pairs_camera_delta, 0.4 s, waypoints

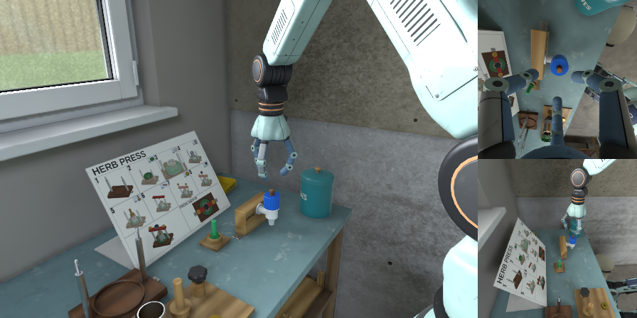R 80 31 814, 2 94 35, 55 28 -79, 57, tips 0 -42 146, 29 17 145, -29 17 145. Base. Camera 495, -2 -94 -35

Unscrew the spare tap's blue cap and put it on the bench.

position x=+4 y=+17 z=+9 rotation rx=-0.2 ry=+0.1 rz=-0.1 grip=+4 thumb thumb_x=+0 thumb_y=+3 thumb_z=+1 index index_x=+4 index_y=+2 index_z=+1 middle middle_x=-4 middle_y=+2 middle_z=+1
